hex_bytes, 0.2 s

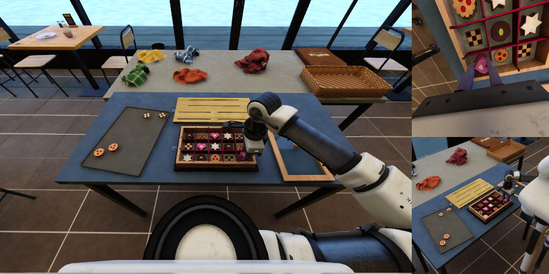R 149 472 294, 0 100 0, 1 0 100, 30. Base. Head 0 52. Camera 510, 0 78 62, 100 0 0

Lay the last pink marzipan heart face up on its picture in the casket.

8067F688B800800800BE0800800800800800
